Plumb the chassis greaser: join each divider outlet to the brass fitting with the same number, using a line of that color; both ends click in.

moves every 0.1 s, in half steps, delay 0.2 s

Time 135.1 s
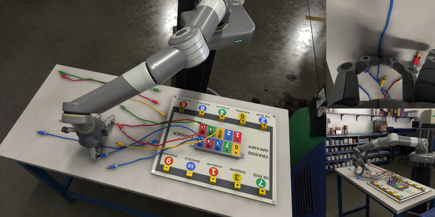C557 R432730358501600509512491599000t500488660i530625657m500507662r470624657e517627387

R500482500t500506496i500495504m500490494r500493506
R500486502t500508495i500491507m500487492
Ri500492507r500492506
R500498500i500492506r500492506
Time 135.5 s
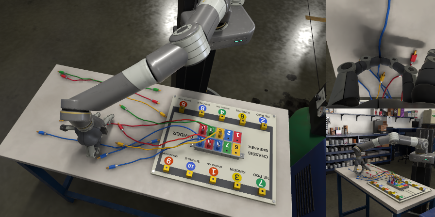C557 R432727358501600509512491599000t500488659i530620661m500507662r470620661e517625387

Ri500492506r500492506
Ri500492505r500492505
Ri500492505r500492505
R494498501500500502500t500510494i500492505m500485490r500492505
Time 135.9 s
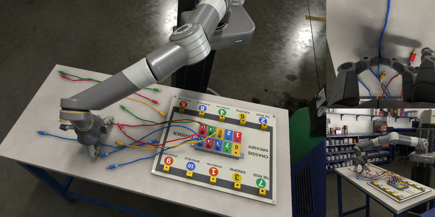C557 R432726358501600509512491599000t500488659i530610668m500507662r470611668e517625387

R486496503498502504500i500492505m500484490r500492505
R475492507497504508500r500492505
R459488510495506513500t500510493r500494503
R449484511496508517500
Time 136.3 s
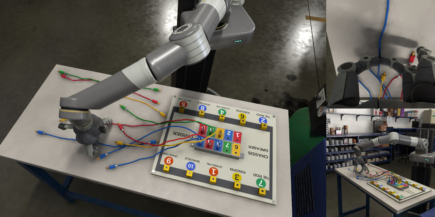C557 R429726359498600508514493599000t500488659i530601674m500507662r470601674e517625388

R443482514496510519500
R441484516496512519500r500498501
R438484520496514517500r500497501
R438486522498518516500
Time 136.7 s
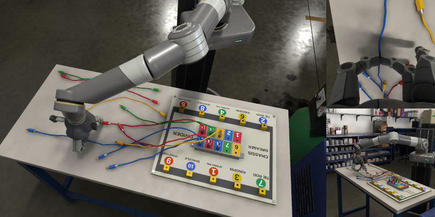C557 R416722362486599505522498598000t500488659i530600675m500507662r470597675e515625388

R436488527499522514500e480526504
R439490530499526510500
R445494534499534506500
R456498541496544502500
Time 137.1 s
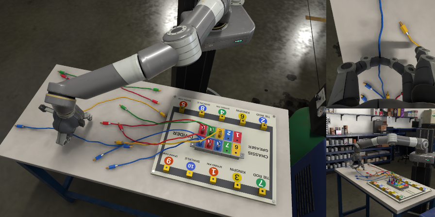C557 R402719368478597507538502593000t500488659i530600675m500507662r470594676e510629390

R468504545491554495500
R477504549489560491500
R481506550487560491500
R486506540487550493500
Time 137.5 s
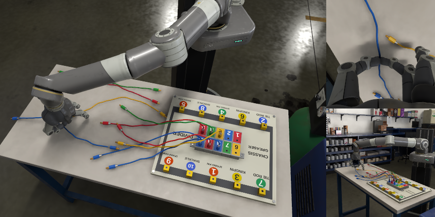C557 R394720378484598510571504570000t500488659i530600675m500507662r470594676e499634395

R493504529491536495500
R496502517496520496500
hold
hold
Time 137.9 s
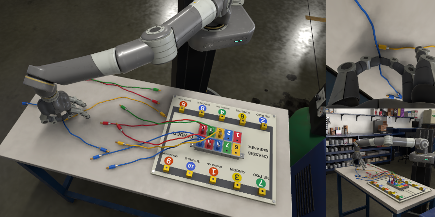C557 R392721384491599507588505546000t500488659i530600675m500507662r470594676e494635398

R500500500500500500500
hold
hold
hold
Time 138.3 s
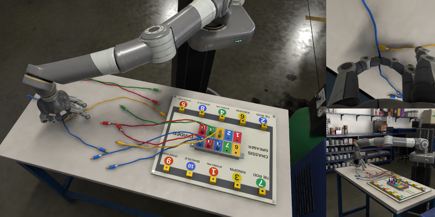C557 R392721384491599507589505546000t500488659i530600675m500507662r470594676e494635399

hold
R507500507500500498500
R514504517497498494500
R521506528497498490500
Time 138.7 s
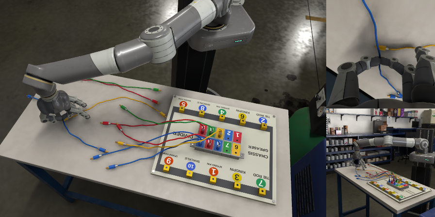C557 R392721385491599507589504546000t500488659i530600675m500507662r470594676e494634398

R526508538497498486500
R526512540496496484500
R524514536497498486500
R516520522499498488500
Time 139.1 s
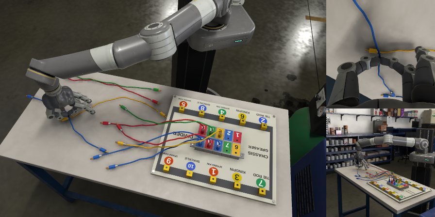C557 R398723392500600504588498548000t500488659i530600675m500507662r470594676e493631399

R509522511503500490500
R502520504503500492500
R502514502503500494500
R500506502
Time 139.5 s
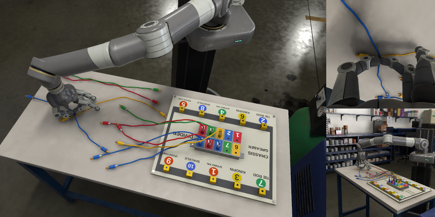C557 R400727395508600504587491549000t500488659i530600675m500507662r470594676e490633402

R500502500500500500500
hold
R502500500
hold
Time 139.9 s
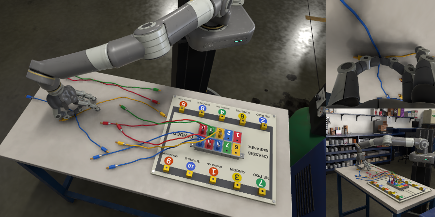C557 R400728396509599505587490548000t500488659i530600675m500507662r470594676e489634402

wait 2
R500500500t500508494i500502499m500487491r500503499
Rt500501497i500512493m500498495r500515492
Rt500492499i500514491m500510498r500524486
Rt500489500i500520485m500515499r500522486
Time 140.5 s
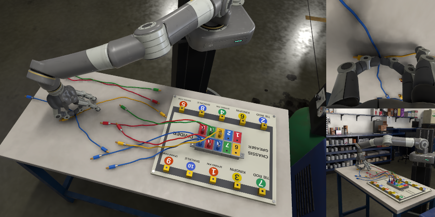C557 R400728396509599505587490548000t500487658i530607671m500507661r470602673e489634402

R500500500t500488501m500515500r500516489
Rt500493500i500513490m500508501r500509492
hold
Ri500505496r500503497
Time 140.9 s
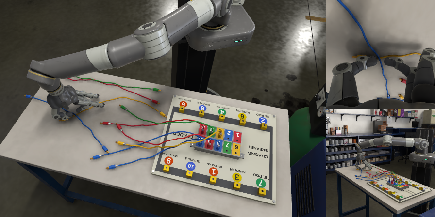C557 R400729396509599505587490548021t500477659i530619662m500521660r470622659e489634402

Ri500503498r500505496
hold
hold
R500502500r500501499
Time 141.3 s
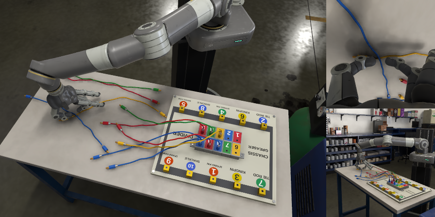C557 R400728396509599505587490548023t500476658i530625657m500522660r470624658e489634402

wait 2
R504496498
R507486493500498500500
R515474484500494500500e517488488
R524464476500492500500e528478483
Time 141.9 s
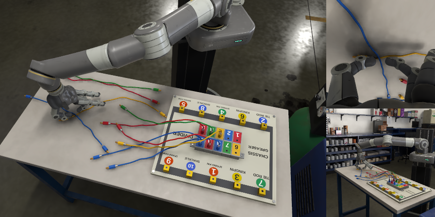C557 R401727395509599505587490549023t500476658i530624658m500522660r470625656e490633402

R536464460500486502500e542474474
R549474445498482502500
R560486434498478502500
R567496425500474502500
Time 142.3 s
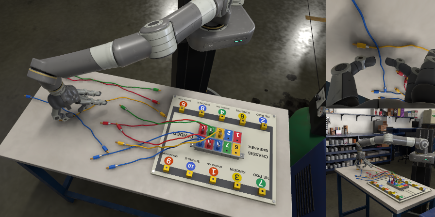C557 R409721386507600505581492558023t500476658i530624658m500522660r470625656e499628396

R572502420500472500500
R572502418498472500500
R571502423498474502500
R569502425498476502500
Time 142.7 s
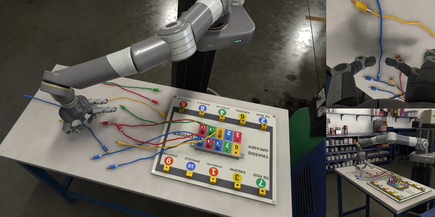C557 R424720369505600505568493573023t500476658i530624658m500522660r470625656e513624389

R556502438498478500500
R536502458498484500500
R518500478498492500500
R509500491
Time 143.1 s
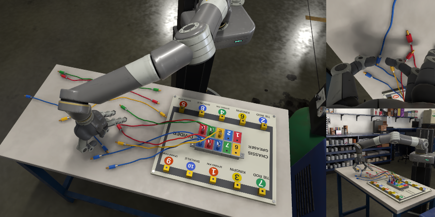C557 R436721356502600504555495583023t500476658i530624658m500522660r470625656e523623386

R504500496
hold
hold
hold
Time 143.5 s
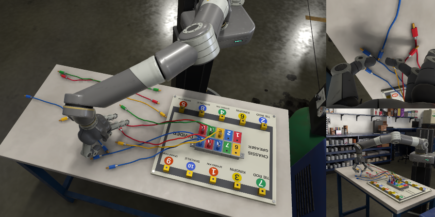C557 R437721354503600504554495584023t500476658i530624658m500522660r470625656e523623386

R502504502500516500500
R504512504502534500500
R504520504502550500500e507534491
R504526504500558500500
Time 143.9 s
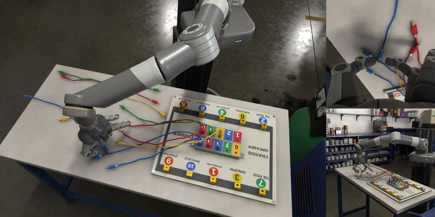C557 R438722354503600504564495576023t500476658i530624658m500522660r470625656e524625385

R502532504500544500500
R502534504500522500500
R500528502500508500500
R500516500
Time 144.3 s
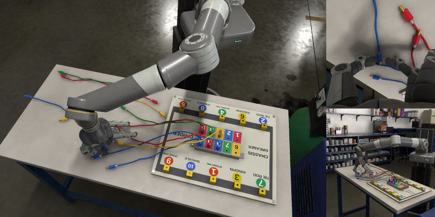C557 R438729355504600503585494552023t500476658i530624658m500522660r470625656e525632384

R500506500
Rt500504500m500495500
Rt500505500
Rm500495500
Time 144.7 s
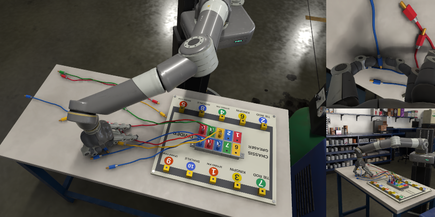C557 R438731355505600503586494551021t500476658i530624658m500521660r470625656e525633384

Rt500504500m500495500
Rt500503500m500495500
Rt500503500m500495500
Rt500504500m500494500
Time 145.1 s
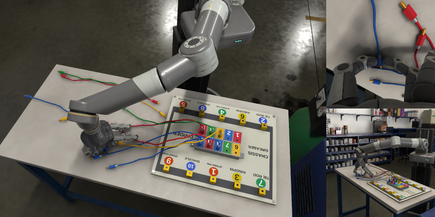C557 R438731355504600503586494551008t500482658i530624658m500514661r470625656e525633384

Rt500500499m500498499
Rt500502498i500499501m500495497r500497503
Ri500497503m500495496r500494505
R500500500t500504498i500495504m500494497r500494505
R500494500i500495504r500495505
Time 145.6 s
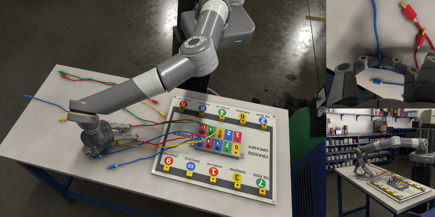C557 R438731355504600503586494551006t500482658i530623659m500512660r470624658e525633384

R500488500i500495504m500493497r500492506
R500478500t500504498i500493505
R500470500t500505498i500492506m500492496r500495504
R500470500t500506497i500492505m500491495r500501500
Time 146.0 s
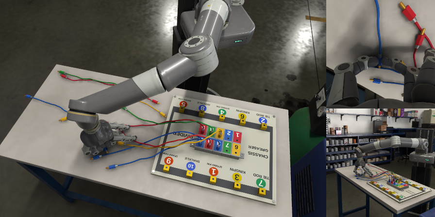C557 R438728355504600503586495551005t500483658i530616664m500511660r470612668e525632384

R500478500i500492505m500490495r500502499
R500488500i500493504r500499501
Ri500492505r500496502
Ri500492504r500497502
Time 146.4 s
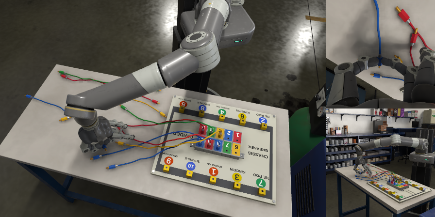C557 R438724355504600503586495551005t500483658i530607670m500511660r470611668e525629384

hold
R500498500t500508496i500497501m500487493r500504497
R502484504t500509495i500501499m500486491r500506496
R505468508500498500500t500510495i500504498m500485491r500507495
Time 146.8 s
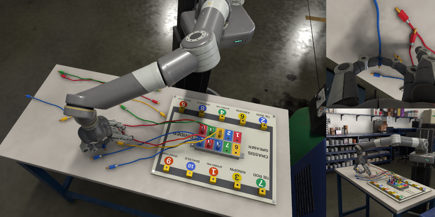C557 R438723355505600503586494551005t500483658i530598675m500511660r470605672e525629384

R512446515504494502500i500505497m500484490r500508495
R523426526509488505500t500511494i500505498
R540414536517480512500m500482489
R555412547526476517500
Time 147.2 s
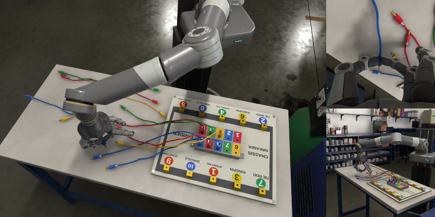C557 R441712359502600506583495555004t500483658i530603672m500511661r470611668e531621385

R568422551532474523500t500512493i500499500m500481488
R576434555535474527500m500480487r500499500
R579446550533474529500
R581454542533476531500t500513492i500498501m500479486r500497502
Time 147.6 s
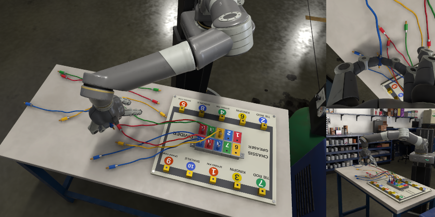C557 R454695370483595525572495570004t500484658i530603672m500511661r470612667e558612385

R584462532531476531500r500494504e650530533
R588474517529476531500t500514492i500497502m500478485r500493505e647544543
R593482509527478531500
R599488500526478534500t500515491i500497501m500477484r500497501
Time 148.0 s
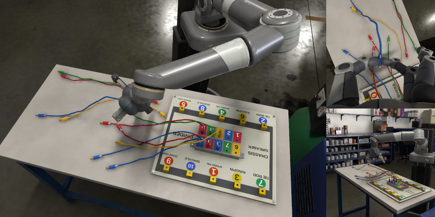C557 R470687377459584537560494580004t500484658i530602673m500511661r470608670e591617393

R606494491526476536500
R613498485524474538500i500497501m500475483r500499500
R621500482522472540500t500516490i500498501m500475482r500495502
R623502484520474540500i500498502m500474482r500493503
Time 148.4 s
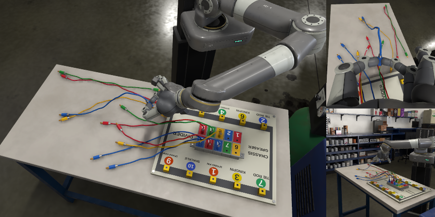C557 R495684376429559539544493590004t500484658i530598674m500511661r470603672e621637410

R627500485516476537500
R627500483511480529500i500498501r500495502
R627498483508488517500
R625500481505494508500
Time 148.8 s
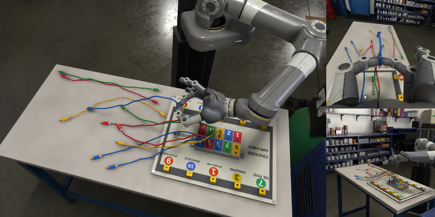C557 R522683372410533529528492596004t500484658i530596676m500511661r470597675e637657436

R618504478
R608512475
R590530471
R567546471
